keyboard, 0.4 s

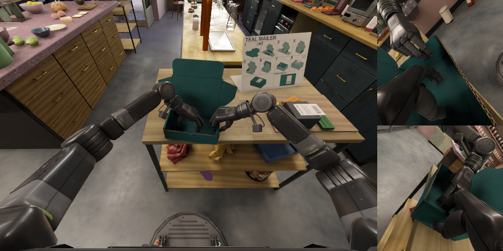R 127 503 400, -16 98 8, -97 -17 18, 5, tips 16 33 124, 23 53 125, 7 53 125, -10 44 55, -22 42 51. L 4 532 430, 0 100 1, -99 0 13, 61, tips 15 -10 124, 23 -86 125, 6 -85 125, -10 -40 65, -21 -39 59. Base. Head 0 49. Camera 1400, 0 77 64, 100 0 0

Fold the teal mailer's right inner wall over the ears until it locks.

R> a1 f1 w1 k1 l4 x4 thumb 0 -3 1 middle 0 1 1
